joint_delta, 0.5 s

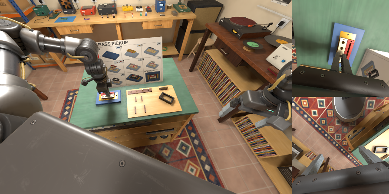R joints 116 39 -95 136 -84 22 -172, 390 -238 236, 0 0 -100, 0 100 0, 110. L joints 104 58 -122 120 -69 -3 88, 418 394 63, 0 0 -100, 88 48 0, 8. Torso joints 750. Base. Head 21 54. Camera 119 26 596, 55 21 -81, 35 -94 0

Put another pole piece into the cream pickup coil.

L484498499492511489494492 B500500500
